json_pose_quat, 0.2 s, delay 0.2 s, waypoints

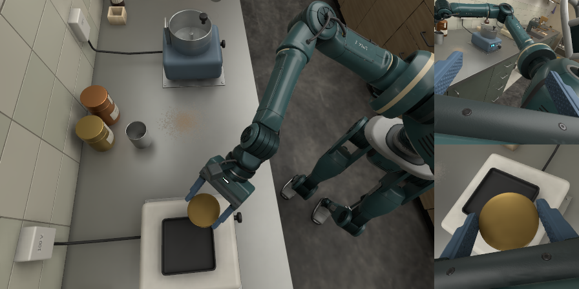R 641 -413 214, 76 -5 -65, -7 -100 0, 76. L 317 116 427, -22 -97 -7, -97 22 8, 110. Camera 697 -363 771, -33 -22 -92, -64 77 5
{"right": {"position": [0.641, -0.413, 0.214], "rotation": [0.013, 0.909, -0.033, 0.416], "gripper": 0.076}, "left": {"position": [0.317, 0.116, 0.427], "rotation": [0.551, 0.478, -0.553, 0.402], "gripper": 0.110}}

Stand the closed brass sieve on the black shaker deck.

{"right": {"position": [0.647, -0.414, 0.213], "rotation": [0.014, 0.907, -0.034, 0.419], "gripper": 0.066}}
